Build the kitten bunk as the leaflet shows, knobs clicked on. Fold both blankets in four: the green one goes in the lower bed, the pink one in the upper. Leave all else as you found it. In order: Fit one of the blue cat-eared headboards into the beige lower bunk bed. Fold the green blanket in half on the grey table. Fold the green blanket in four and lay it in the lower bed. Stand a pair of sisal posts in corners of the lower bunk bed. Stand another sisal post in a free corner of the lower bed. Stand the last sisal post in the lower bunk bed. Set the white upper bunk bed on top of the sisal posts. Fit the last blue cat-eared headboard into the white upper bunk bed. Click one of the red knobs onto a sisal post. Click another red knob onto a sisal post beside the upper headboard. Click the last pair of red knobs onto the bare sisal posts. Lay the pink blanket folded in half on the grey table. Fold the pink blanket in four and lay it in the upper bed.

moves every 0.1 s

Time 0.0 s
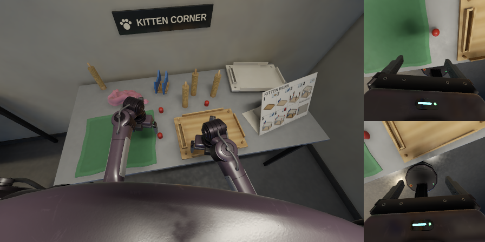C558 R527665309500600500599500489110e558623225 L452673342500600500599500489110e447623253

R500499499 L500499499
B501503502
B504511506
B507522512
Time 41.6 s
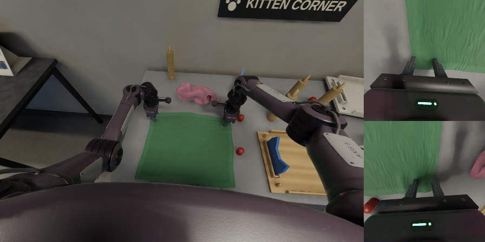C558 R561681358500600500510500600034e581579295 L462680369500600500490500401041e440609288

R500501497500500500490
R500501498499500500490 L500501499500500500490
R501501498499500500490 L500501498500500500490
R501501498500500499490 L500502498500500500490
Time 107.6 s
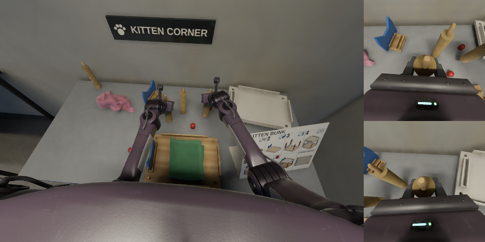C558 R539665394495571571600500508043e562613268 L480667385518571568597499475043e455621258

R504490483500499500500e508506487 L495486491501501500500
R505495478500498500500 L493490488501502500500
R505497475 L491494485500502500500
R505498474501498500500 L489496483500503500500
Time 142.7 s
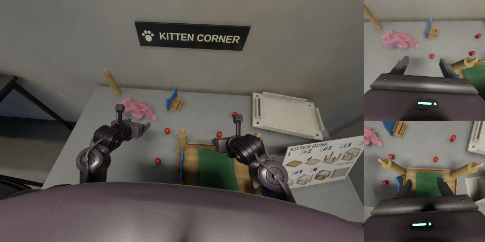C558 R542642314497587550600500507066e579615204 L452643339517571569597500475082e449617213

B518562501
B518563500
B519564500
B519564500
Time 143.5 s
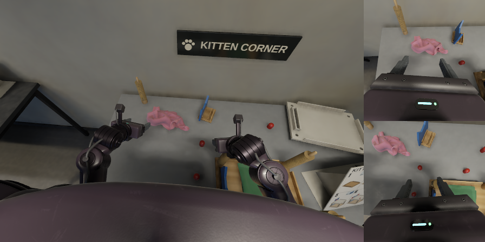C558 R542642314497587550600500506066e580615204 L452644339518571568597500475082e450617212

B515554500
B515551500
B514547500
B512542501
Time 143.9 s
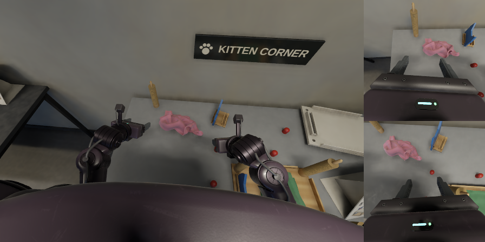C558 R542642314497587550600500506066e579615204 L452644338518571568597500475082e449617212

B510536501
B509531500
B508526500
B506519500
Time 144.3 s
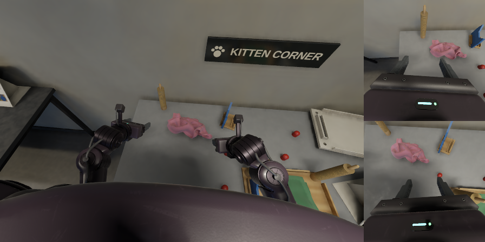C558 R543642313497587550600500506066e578615204 L452644338518571568597500475082e448617213

B504513500
B502506500
hold
hold
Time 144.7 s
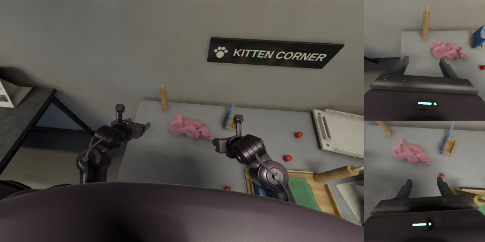C558 R543642313497587550600500506066e576615204 L452644338518571568597500475082e447617213

hold
hold
hold
hold
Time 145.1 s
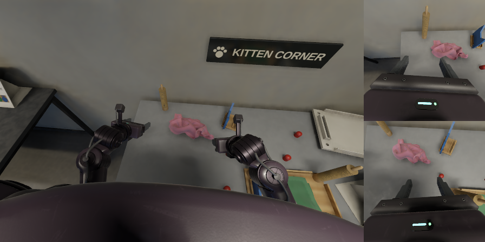C558 R542642314497587550600500507066e576615205 L452644339517571568597500475082e446617214

hold
hold
hold
R500502499e499503500 L500502499
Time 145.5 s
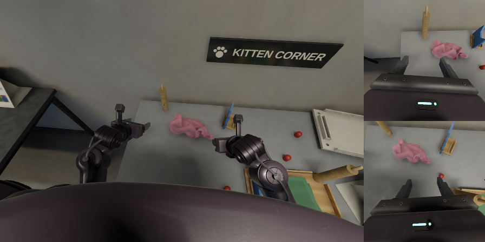C558 R542642314497587550600500506066e576615205 L452644339517571568597500475082e446617214

R500509499e499510500 L500509499e500510501
R499517499e500517501 L500517499e500517501
R500523499e503520501 L500523499e499520500
R500524499e505519501 L500524499e499520499
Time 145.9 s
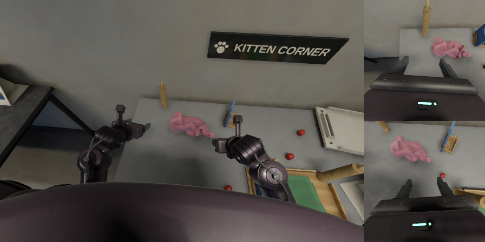C558 R542644314497587550600500506066e577614205 L452645339518571568597500475082e446615213

R500523499e504519501 L500523499e499520499
R500520499e500520500 L500520499e499520500
R500518499e497521500 L500518499e500520501
R499513499e493522499 L499513499e502521502
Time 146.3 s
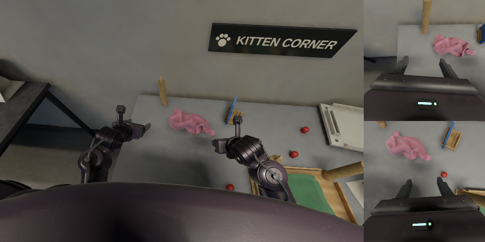C558 R542644314497587550600500506066e578613205 L452645339517571568597500475082e446615213

R499506499e492516499 L499506499e502515502
hold
L500499499
hold
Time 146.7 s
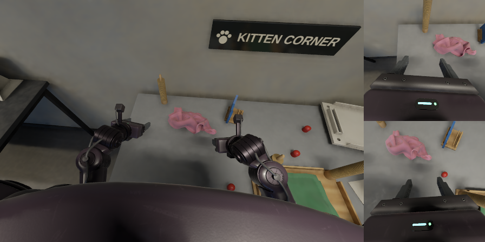C558 R542642314497587550600500507066e576615205 L452643339517571568597500475082e447617214

hold
L501500504
L502500510
L505501518500499500500
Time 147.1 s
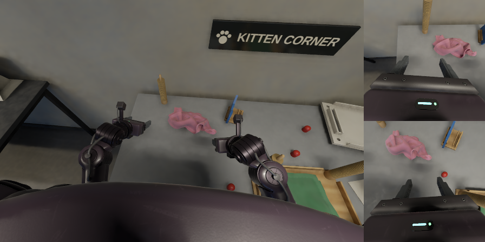C558 R542642314497587550600500507066e576615205 L453644342517571568597500476082e446618216

L507500526
L508500532500499500500
L508501534500498500500
L509501535
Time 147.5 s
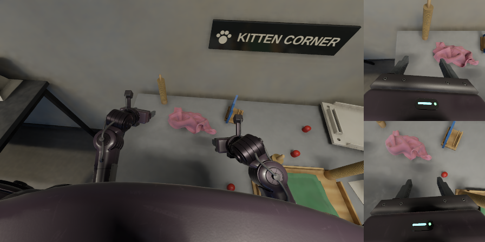C558 R542642314497587550600500506066e576615205 L457644357516571569597500478082e444622229

L509500535500499500500
L509500535500498500500
L508500535
L509500535501499500500
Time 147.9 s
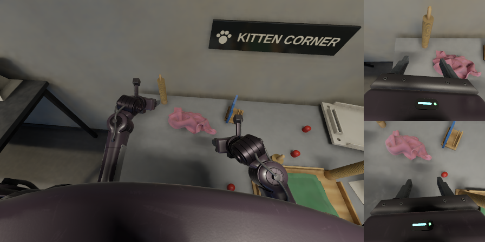C558 R542642313497587550600500506066e576615205 L461645373514571569598500480082e442623245

L509500535501499500500
L509500535500498500500
L509500534
L509500534500499500500
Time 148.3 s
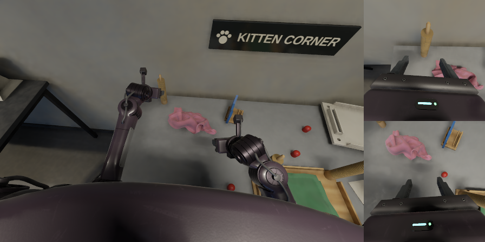C558 R542642313497587550600500506066e577615204 L465645389513571569598500482082e442621261

L509500533501499500500
L507499530501499500500
L506499524500499500500
L505499517
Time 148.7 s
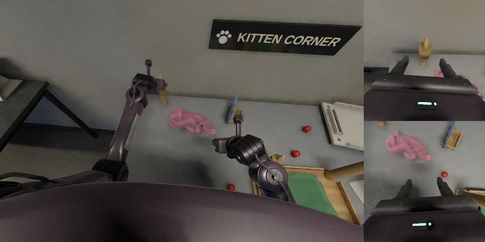C558 R542642313497587550600500506066e577615204 L469646402512571569599500483082e444617274

L503499510
L501499504
hold
hold
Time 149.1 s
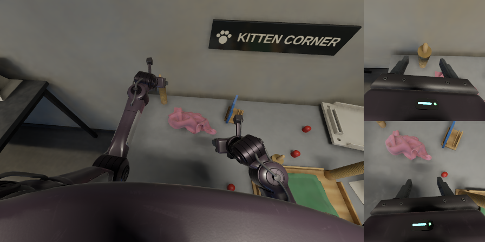C558 R542642313497587550600500507066e577615204 L469646404512571569599500483082e445616277

L500502501
L501506505500499500494
L502509509
L502511511501500500490
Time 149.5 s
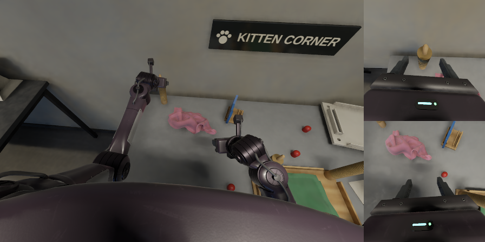C558 R542642313497587550600500507066e577615204 L470649407511571570599500484077e445614279

L501512511
L501512511500500500496
L501512512
L501512512500500500495
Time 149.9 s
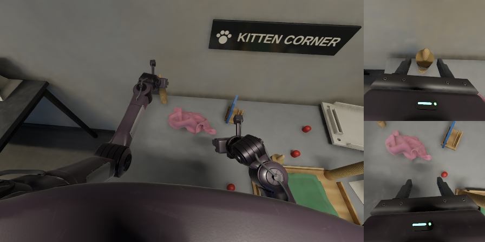C558 R542642313497587550600500506066e577615204 L471655413511571570599500484063e447611285

L501512511
L501512510
L501509508
L501505505
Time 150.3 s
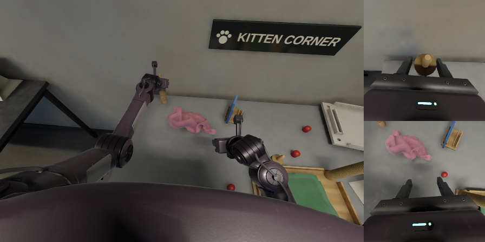C558 R542642313497587550600500506066e577615204 L471660418511571570599500484063e448607290

hold
hold
hold
hold
L499500499500500500460
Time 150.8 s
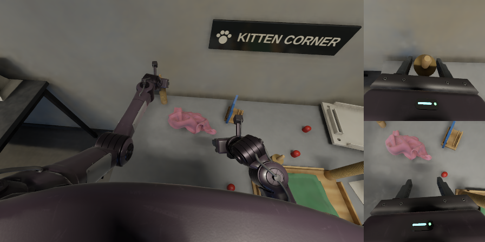C558 R542642313497587550600500507066e577615204 L471660418511571570599500484063e448606291

L499500499500500500460
L500499499501500500460
L500498499
hold
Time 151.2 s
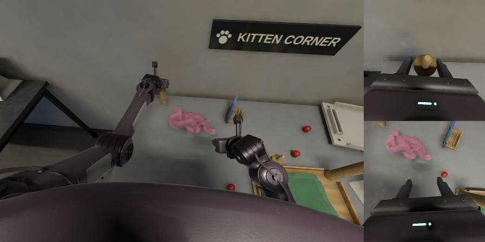C558 R542642313497587550600500507066e577615204 L471661418511570570599500484057e448606291

L499498499500500500460
L499499499500500500460
L499499499500500500490
L500499498500500500490
L500499498500500500490
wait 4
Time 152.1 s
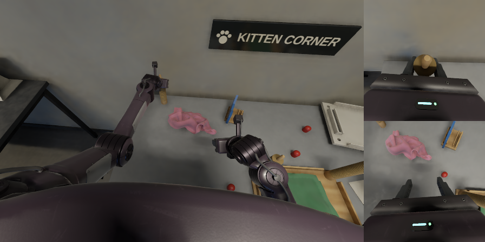C558 R542642313497587550600500506066e577615204 L471660418511570570599500484043e448606291

R500497499 L500497499
R500491499e496493502 L500491499e502489503
R499483499e498484502 L499481499e502480503
R500477498e496480501 L499474499e501476502
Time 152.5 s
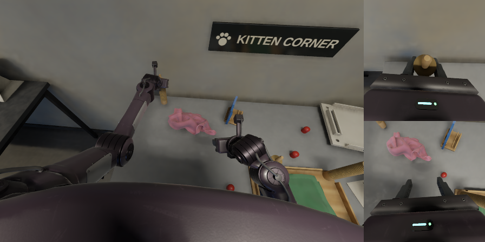C558 R542642313497587550600500506066e576615204 L471660418511570570599500484043e449606291

R500474498e491482501 L500472498e500478502
R499476498e493483502 L500474498e500478502
R499479498e496482502 L500477498e500478502
R500480500e498481502 L500479499e501477503
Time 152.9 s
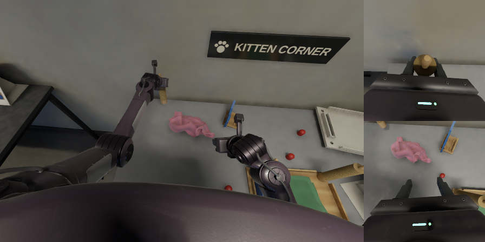C558 R542640313497587550600500507066e575615204 L471659418511570570599500484043e448606291

R500483499e501480502 L500482499e501477504
R500490498e505482502 L500488498e501480504
R500496499
hold
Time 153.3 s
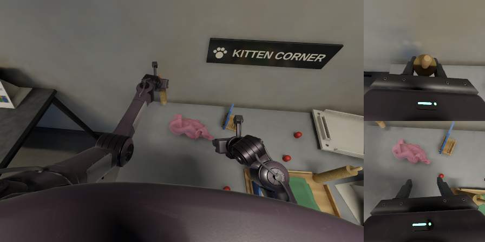C558 R542643313497587550600500506066e577615204 L471661418511570570599500484043e448606291

hold
hold
L499498499
L499498497
